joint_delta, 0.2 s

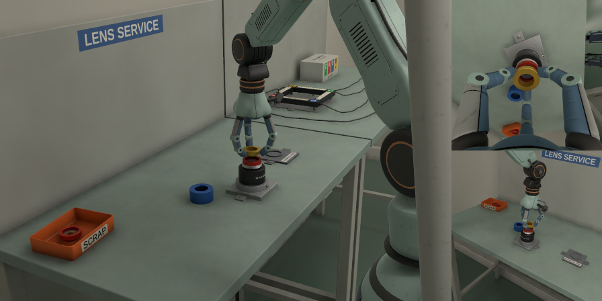R joints 28 22 101 5 49 -160, 423 -231 113, 1 -1 -100, -63 78 -1, 41, tips 0 -29 146, 24 14 147, -24 14 146. Torso joints 261. Base. Camera -167 901 590, 47 -81 -35, -87 -50 -2

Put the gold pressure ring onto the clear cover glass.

R499504504500492500485t500511496i486492494m515492494
